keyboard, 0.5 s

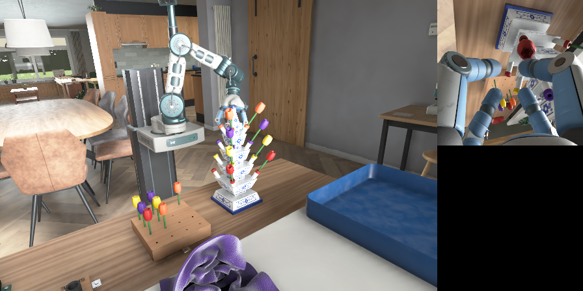R 36 317 1101, -11 87 -48, 9 -47 -88, 38, tips 0 -28 157, 28 0 157, 0 28 158, -29 0 157. Base. Camera 1306, -2 32 95, 100 5 0

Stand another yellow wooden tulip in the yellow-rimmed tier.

> a112 r12 s40 i9 e6 j1
